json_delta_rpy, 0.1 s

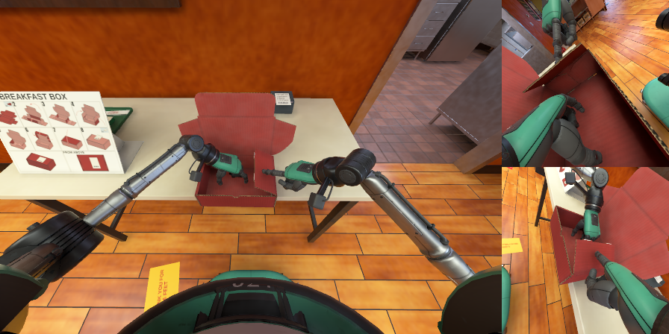R 367 -126 891, -2 -3 -100, 69 72 -4, 0, tips 26 84 88, 29 148 91, 5 41 64, -10 38 59, -21 38 54. L 452 66 816, 1 0 -100, -7 100 0, 55, tips 15 1 124, 15 -94 125, 6 -44 74, -10 -41 66, -21 -39 60. Base. Head 0 48. Camera 106 -1 1348, 62 0 -79, 0 -100 0

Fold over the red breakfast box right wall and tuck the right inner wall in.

{"right": {"position": {"x": 0.3, "y": -19.3, "z": 5.8}, "rotation": {"roll": 1.1, "pitch": -0.9, "yaw": 0.4}, "index": {"index_x": -1.5, "index_y": 0.9, "index_z": -1.4}}, "left": {"grip": 0.41}}
